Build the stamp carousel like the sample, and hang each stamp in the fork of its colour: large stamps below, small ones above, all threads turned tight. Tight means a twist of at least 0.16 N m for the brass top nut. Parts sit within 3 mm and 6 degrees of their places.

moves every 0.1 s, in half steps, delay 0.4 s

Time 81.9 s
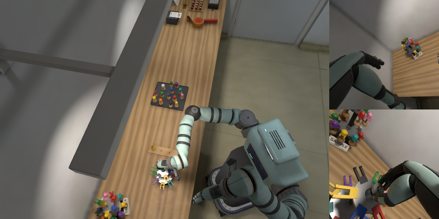C560 R478815331497600500403497523017t513523605i518554606m503552605e524772398 L526715280500600500595500530080t513510603i518411604m503410605e597721261

Rt501508498i500494498m500498499
R502498499500502500500t500502500i500498500m500499500
Rt500499500i500501500m500501500
R503498501t500499500i500501500m500502500
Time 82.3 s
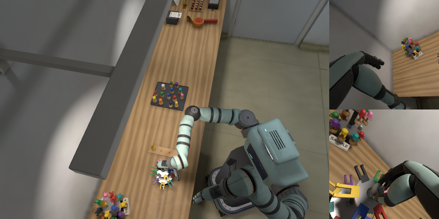C560 R478816331497600500403497523017t513523605i518554606m503552605e524772398 L526715280500600500595500530080t513510603i518411604m503410605e597721261

Rt500498500i500502500m500502500
Rt500498500i500503500m500503500
Rt500494500i500507500m500507500
R503492501t500490500i500511499m500512500
R504476501t500492500i499508499
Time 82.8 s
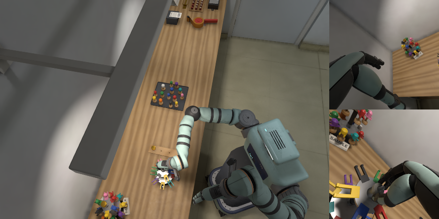C560 R478816331497600500403497523021t513521605i518556606m503554605e524772398 L526715280500600500595500530080t513510603i518411604m503410605e597721261

R501458504500496500500m500507500
R491458529500486500500
R481470555500474500500
R476500572500466500500
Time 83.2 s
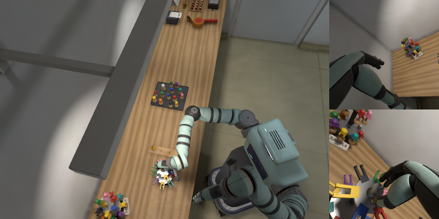C560 R478815332497600501403497523040t513513605i518566605m503564605e524771398 L526715280500600500595500530080t513510603i518411604m503410605e597721261

R473528575499464498500
R475542570499464498500
R479546562502464499500
R481546555502462499500
